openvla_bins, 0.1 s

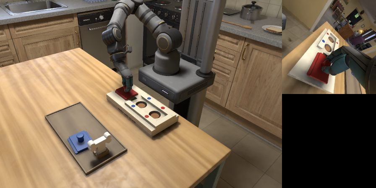R -60 -26 928, -2 82 57, 49 50 -71, 13, tips 13 24 104, 19 50 106, 4 50 105. Base. Camera 565, 2 -83 -56

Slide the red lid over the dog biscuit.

129 130 128 128 128 128 0 128 128 128 128 128 128 128 128 128 128 128 128
